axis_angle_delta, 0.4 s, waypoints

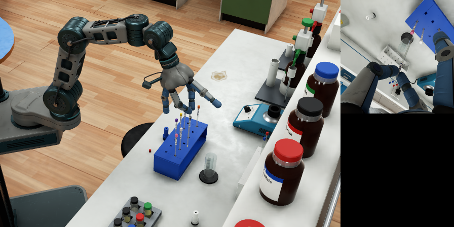R 559 -400 297, 33 -33 -88, 72 69 1, 0, tips 0 -9 157, 97 0 156, 0 10 157, -108 0 151. Camera 99 -1512 1253, 26 73 -63, 95 -30 4

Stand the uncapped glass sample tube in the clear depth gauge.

position: 6.7 -4.7 -0.9; rotation: 0.01 0.21 0.98 8.0; gripper: 0.0; thumb: 0.0 0.7 -0.4; index: 0.0 0.0 0.0; middle: 0.0 -1.0 -0.6; ring: 0.0 0.0 -0.1
